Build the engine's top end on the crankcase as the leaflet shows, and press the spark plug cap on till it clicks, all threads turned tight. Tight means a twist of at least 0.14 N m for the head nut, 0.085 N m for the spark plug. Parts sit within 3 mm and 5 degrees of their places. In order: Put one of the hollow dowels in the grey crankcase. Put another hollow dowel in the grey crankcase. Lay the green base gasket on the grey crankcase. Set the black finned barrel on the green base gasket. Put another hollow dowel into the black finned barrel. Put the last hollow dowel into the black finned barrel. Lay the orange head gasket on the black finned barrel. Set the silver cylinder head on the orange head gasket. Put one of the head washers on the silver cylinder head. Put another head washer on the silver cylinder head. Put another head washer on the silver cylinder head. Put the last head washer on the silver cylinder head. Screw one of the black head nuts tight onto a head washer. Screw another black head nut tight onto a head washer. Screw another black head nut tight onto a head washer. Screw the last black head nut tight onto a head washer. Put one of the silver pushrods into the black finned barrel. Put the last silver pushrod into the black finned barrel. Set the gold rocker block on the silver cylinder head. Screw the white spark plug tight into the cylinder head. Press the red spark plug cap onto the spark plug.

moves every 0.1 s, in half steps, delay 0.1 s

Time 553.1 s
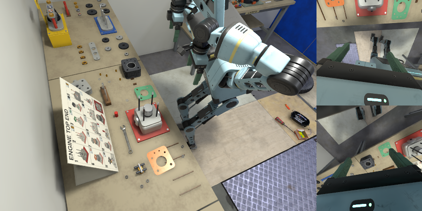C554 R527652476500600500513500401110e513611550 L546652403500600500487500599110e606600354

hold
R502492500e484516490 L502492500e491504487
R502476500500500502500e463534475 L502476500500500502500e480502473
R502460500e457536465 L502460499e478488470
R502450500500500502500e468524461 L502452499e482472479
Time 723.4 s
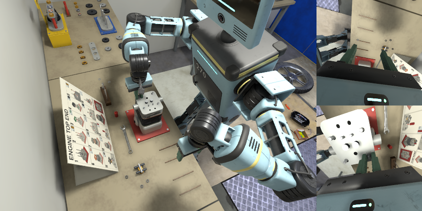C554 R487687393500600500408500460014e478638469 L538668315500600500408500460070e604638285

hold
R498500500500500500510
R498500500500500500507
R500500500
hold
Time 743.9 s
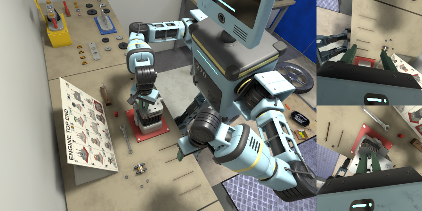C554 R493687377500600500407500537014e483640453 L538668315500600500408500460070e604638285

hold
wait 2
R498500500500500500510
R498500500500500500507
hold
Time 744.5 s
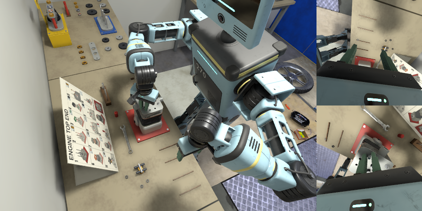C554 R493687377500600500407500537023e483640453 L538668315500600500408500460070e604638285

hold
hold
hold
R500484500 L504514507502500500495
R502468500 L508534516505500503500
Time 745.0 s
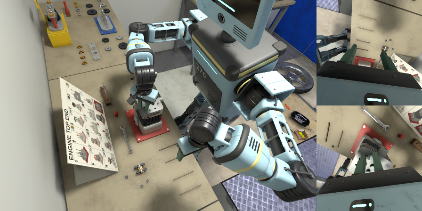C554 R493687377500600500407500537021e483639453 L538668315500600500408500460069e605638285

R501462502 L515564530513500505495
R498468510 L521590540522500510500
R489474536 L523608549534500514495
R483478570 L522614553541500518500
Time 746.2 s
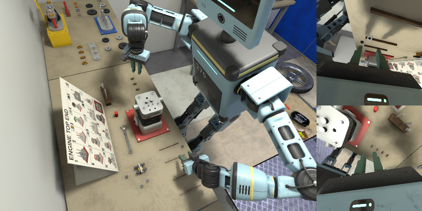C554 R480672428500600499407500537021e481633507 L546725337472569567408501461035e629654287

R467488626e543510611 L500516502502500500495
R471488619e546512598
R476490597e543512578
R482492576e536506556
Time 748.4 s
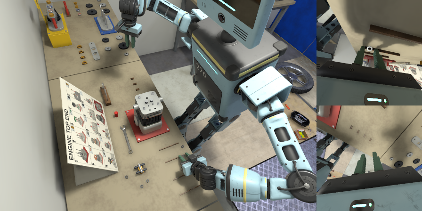C554 R471668466500600500407500537021e495636535 L546732339472568568408501461027e627657287

L500500500
hold
hold
hold
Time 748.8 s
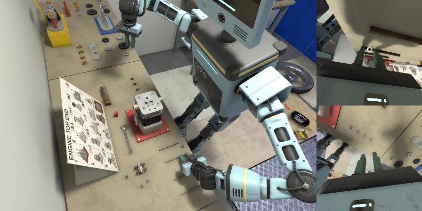C554 R471668466500600500407500537021e495636535 L546732339472568568408501461027e627657287

hold
hold
hold
L500502502
hold
hold
L500502502498500500473
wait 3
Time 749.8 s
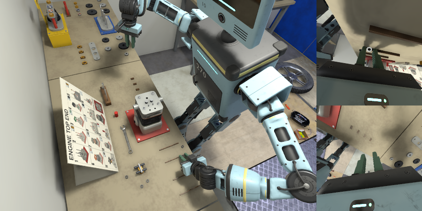C554 R471668466500600500407500537021e495636535 L546732339471569567408500461014e627657287

hold
L500500502
hold
hold
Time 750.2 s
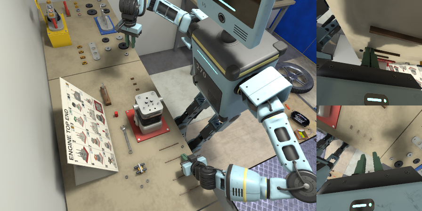C554 R471668466500600500407500537021e495636535 L546732339472569567408500461001e627657287

L501492496
L502484490
L502486474
L501492461
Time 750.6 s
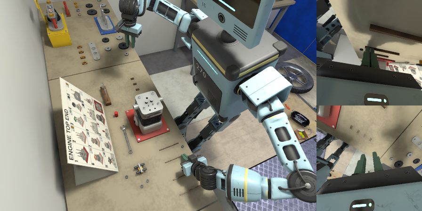C554 R471668466500600500407500537021e495636535 L546731338472569567408500461002e628656287

L501496463
L500496475
L499498487
hold
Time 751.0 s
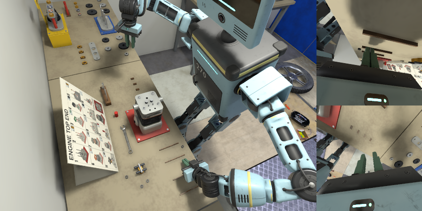C554 R471668466500600500407500537021e495636535 L547729331472569567408501461002e629655287

hold
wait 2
L500502500496502493500
L498502500487504485500
L496502499474506473500
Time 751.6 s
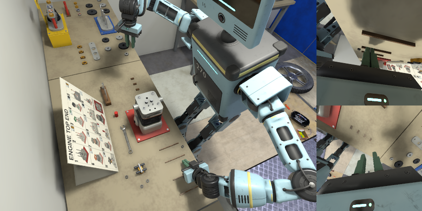C554 R471668466500600500407500537021e495636535 L547729331475571566408503462002e628655287

L496504499462508462500
L497506497455510456500
L495506495454510454500
L496508493454510454500e395512501
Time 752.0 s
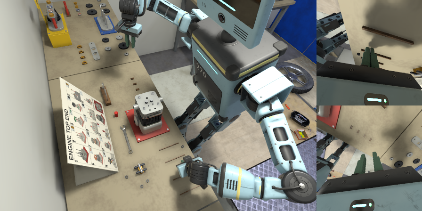C554 R471668466500600500407500537021e495636535 L546730330501590544408518465002e613658286

L498508493457508457500e393508507
L497506495467506467500
L499504498478506480500
L500500500490504489500
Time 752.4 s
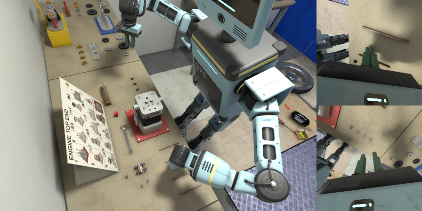C554 R471668466500600500407500537021e495637534 L545732329529594517413533462002e595660287

L502500500
L500500500500500500500
hold
L500502500
L502506500
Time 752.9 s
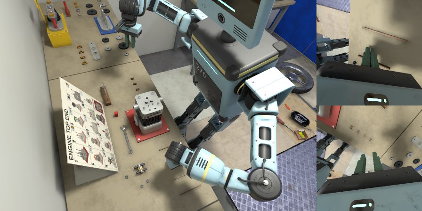C554 R471668466500600500407500537021e495637534 L545732329531594514414534462002e594660288

L502510500
L500512500
L500512500
L500500500
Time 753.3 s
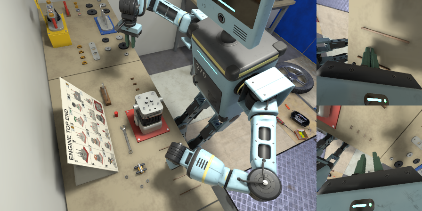C554 R471668466500600500407500537021e495637535 L545733329531594514414534462001e594660288

hold
hold
hold
hold
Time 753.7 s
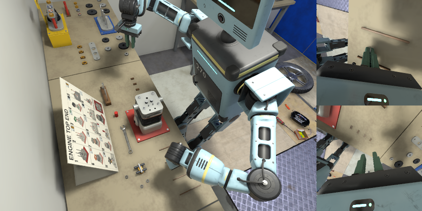C554 R471668466500600500407500537021e495637534 L545733329531594514414534462001e594661288

hold
L500498500500500500511
hold
L496498499
hold
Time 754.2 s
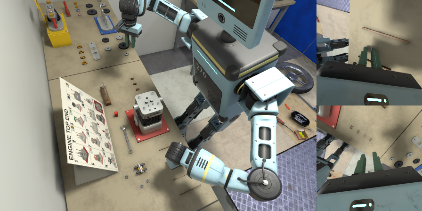C554 R471668466500600500407500537021e495637535 L545733329531594514414534462012e594660288

L498496500
L500490500500500502516
L499492498495500511500
L498496493490500522500
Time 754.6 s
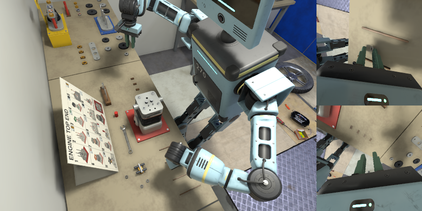C554 R471668466500600500407500537021e495637535 L545732329530594513413533462028e595660287

L498498493487500528500
L498496493487500530500
L496496493487500528500
L495496495490500526500
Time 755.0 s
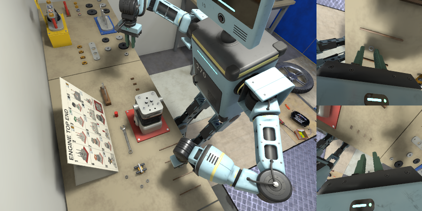C554 R471668466500600500407500537021e495637535 L545731328513599506409514460028e602658286

L497498497494500517500
hold
hold
hold
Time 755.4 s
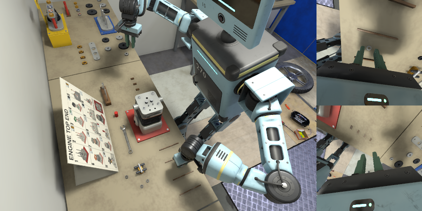C554 R471668466500600500407500537021e495637535 L544730327500600500408500460028e606658286

hold
hold
L502504500
L502508500
L502510499
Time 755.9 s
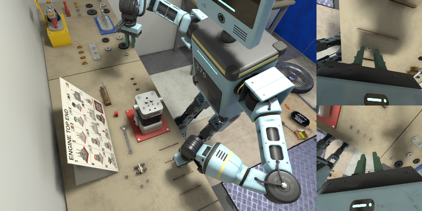C554 R471668466500600500407500537021e495637535 L544731327500600501408500460028e607658286

L500510498
L500512500498500501500
L500512500
L500510500500500500500
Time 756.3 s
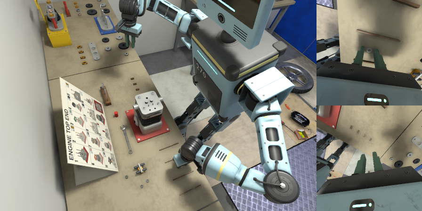C554 R471668466500600500407500537021e495637535 L544734327500600500408500460028e606659286

L500510500
L500510502
L500500500
hold
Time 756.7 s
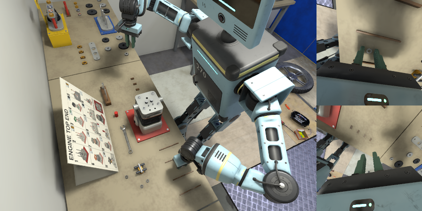C554 R471668466500600500407500537021e495636534 L544734327500600500408500460028e606659286

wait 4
L500502502
hold
hold
L500504502500500500472
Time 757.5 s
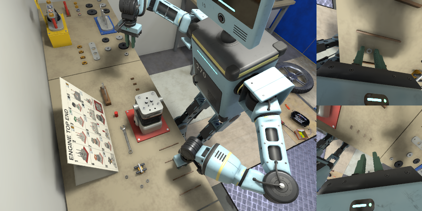C554 R471668466500600500407500537021e495637534 L544734327500600500408500460028e606659286

hold
hold
hold
hold
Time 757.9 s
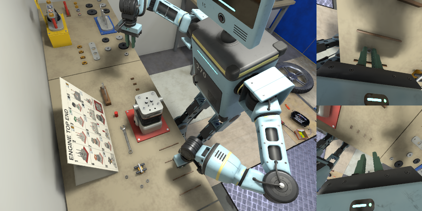C554 R471668466500600500407500537021e495637535 L544734327500600500408500460014e606659286

hold
L500486498
L500464500500498500500
L493430511500492500500
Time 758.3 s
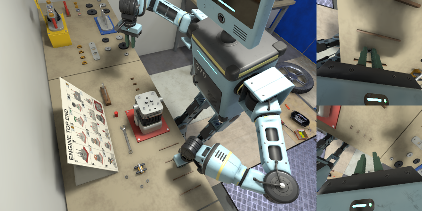C554 R471668466500600500407500537021e495637534 L544731327500600500409500459014e607658286

L486404525500484500500
L472396547500478500500
L462400565500474498500e422470506
L452410579500470498500
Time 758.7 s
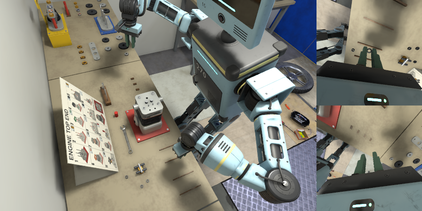C554 R471668466500600500407500537021e495637534 L539710336500600500416499446014e597653286

L448418588500470500500
L446426594502468500500
L444430595502468500500
L443436599502468500500e386462561
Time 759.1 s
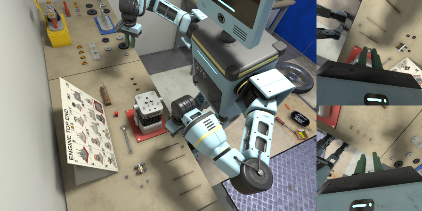C554 R471668466500600500407500537021e495637534 L527693355500600500431500428014e573647294

L443442601500468500500
L444448595500466500500
L450454589502468500500
L460464573502472500500
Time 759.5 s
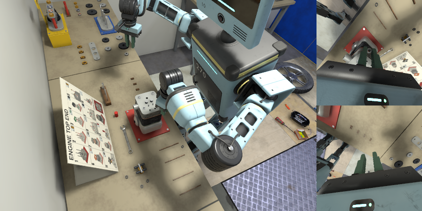C554 R471668466500600500407500537021e495637534 L517683373500600499448499415014e556641305

L469474552500476500500
L480488532500482500500
L490502516500488500500
L497516505
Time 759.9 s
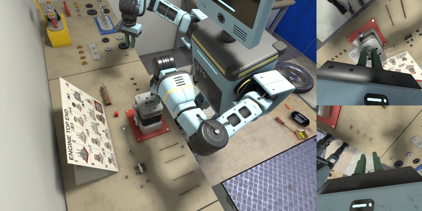C554 R471668466500600500407500537021e495637534 L511678384500600499462500407014e546636316

L500520500
L500514498
L500506500
hold
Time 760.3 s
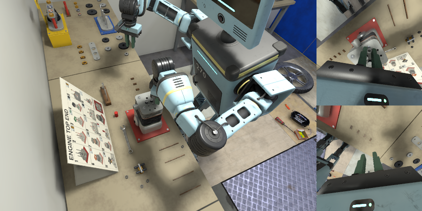C554 R471668466500600500407500537021e495637534 L511681384500600499464500407014e545638317

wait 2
L502500500
L504502501
L504506501
L502510500
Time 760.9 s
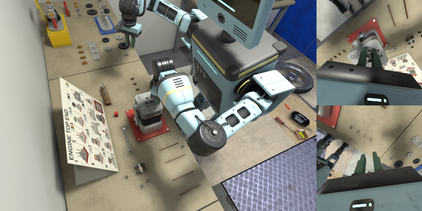C554 R471668466500600500407500537021e495637534 L511682384500600499463500407014e546638316

L500512500
L500512500
L500514500
L500512500
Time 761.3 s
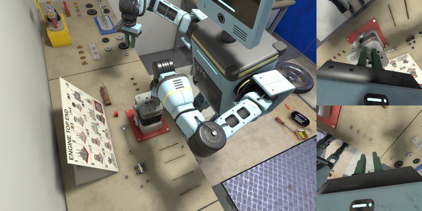C554 R471668466500600500407500537021e495637534 L511684384500600499463500407014e546640316

L500512500
L500512500
L500512500
L500500500
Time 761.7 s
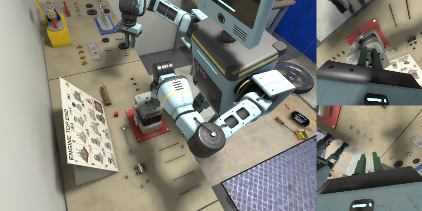C554 R471668466500600500407500537021e495637535 L511686384500600500463500407014e546641316

hold
hold
hold
hold
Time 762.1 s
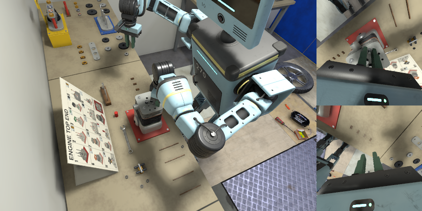C554 R471668466500600500407500537021e495637534 L511686384500600499463500407014e545641316

hold
L500500500500500500510
L500500500500500500507
hold
hold
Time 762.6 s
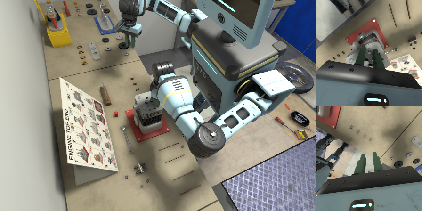C554 R471668466500600500407500537021e495637534 L511686384500600500463500407021e546641316

hold
hold
L500480500
L500464498500498500500
L500462492500488500500
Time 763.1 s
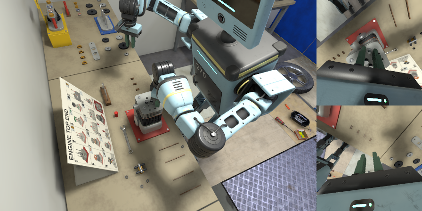C554 R471668466500600500407500537021e495637534 L511683384500600499464500407021e546638316

L497476479500472500506
L492498447500452500500
L488522413500434500500
L486540388500424500500
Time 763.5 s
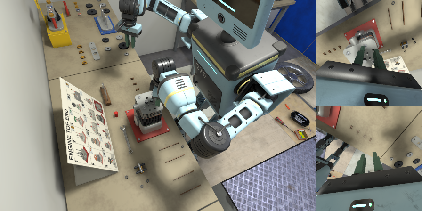C554 R471668466500600500407500537021e495637535 L510679379500600499483499401027e549637313

L485548375500422500500
L485554373500426500500
L485558373500428500500
L485562375500428500500
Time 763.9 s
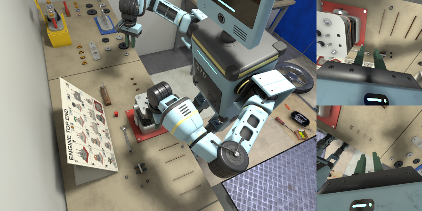C554 R471668466500600500407500537021e495637535 L507691350500600500545500410027e566645298

L485568377498430500500e553524470
L486574381498430501500e543524477
L486578388498430501500e532528485
L487584400500434502500
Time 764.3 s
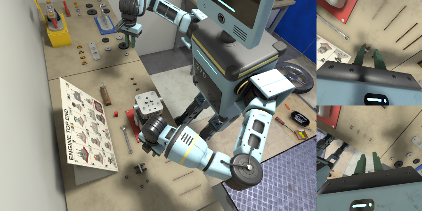C554 R471668466500600500407500537021e495637535 L504706324500600500584500446027e575651293

L489586417500440502500
L493584445500452500500
L495574470500466500500
L497554489498482501500
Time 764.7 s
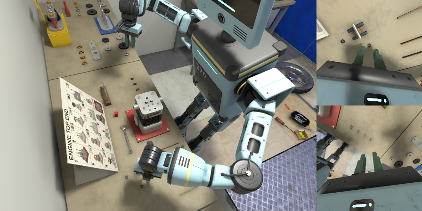C554 R471668465500600500407500537021e495637535 L502722309500600500598500481027e577657293

L500534498
L500516502
hold
hold
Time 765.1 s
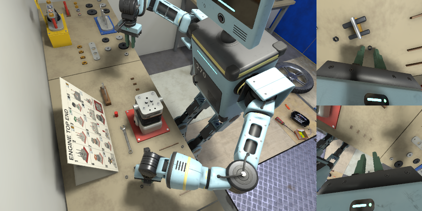C554 R471668466500600500407500537021e495637535 L502730307500600499599500489027e576660294

hold
hold
L500502500500492500500
L502506500502480499500
L502508500502470499500
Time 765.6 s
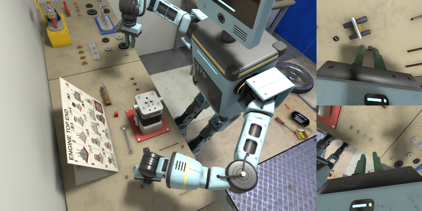C554 R471668466500600500407500537021e495637534 L502731307500600500600500496027e576661294

L502508500500468500500
L501510502500474500500
L500512500
L500512500
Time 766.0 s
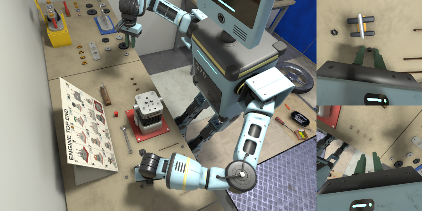C554 R471668466500600500407500537021e495637534 L502733307500600500599500513027e576662294

L500510500
L500510500
L500512500
L500500500
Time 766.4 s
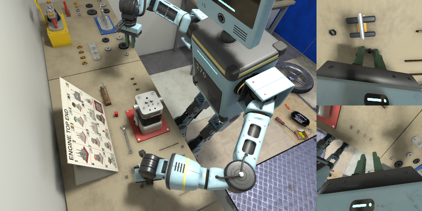C554 R471668466500600500407500537021e495637535 L502734307500600500599500513027e576663294

hold
hold
hold
hold
hold
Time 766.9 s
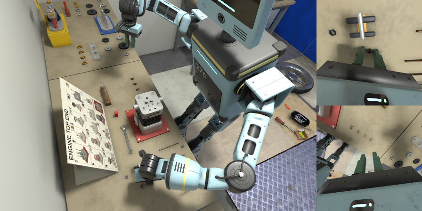C554 R471668466500600500407500537021e495637534 L502734307500600500599500513027e576663294

L500498500
L500496500
L500496500
hold
hold
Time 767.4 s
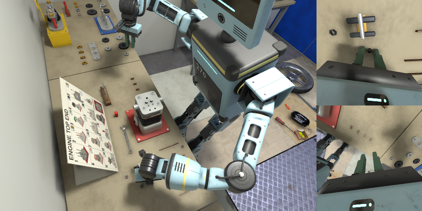C554 R471668466500600500407500537021e495637534 L502734308500600500599500513027e576663294

L500500500500500500473
hold
hold
hold
